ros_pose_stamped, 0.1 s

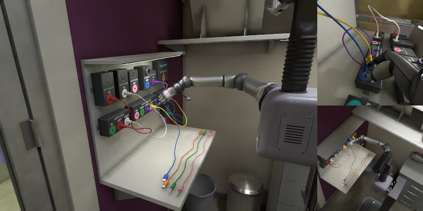R 618 -268 223, 74 7 -67, 6 99 16, 5, tips 11 25 105, 14 49 106, 6 38 53, -8 36 47. Base. Camera 163 663 534, 42 -86 -30, -90 -43 -4
pose: {position: {x: 0.6183, y: -0.2682, z: 0.2234}, orientation: {x: 0.060, y: 0.913, z: 0.062, w: 0.400}}
gripper: {position: 0.0054}
thumb: {thumb_x: 0.0109, thumb_y: 0.0254, thumb_z: 0.1051}
index: {index_x: 0.0141, index_y: 0.0490, index_z: 0.1065}
middle: {middle_x: 0.0056, middle_y: 0.0377, middle_z: 0.0532}
ring: {ring_x: -0.0083, ring_y: 0.0358, ring_z: 0.0466}
base: {forward: 0.0000, left: 0.0000, turn_left: 0.000}

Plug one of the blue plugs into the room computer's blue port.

pose: {position: {x: 0.6239, y: -0.2677, z: 0.2233}, orientation: {x: 0.058, y: 0.912, z: 0.070, w: 0.401}}
gripper: {position: 0.0000}
thumb: {thumb_x: 0.0159, thumb_y: 0.0571, thumb_z: 0.0912}
index: {index_x: 0.0191, index_y: 0.0179, index_z: 0.0895}
middle: {middle_x: 0.0056, middle_y: 0.0377, middle_z: 0.0534}
ring: {ring_x: -0.0083, ring_y: 0.0356, ring_z: 0.0467}
base: {forward: 0.0001, left: 0.0000, turn_left: 0.000}
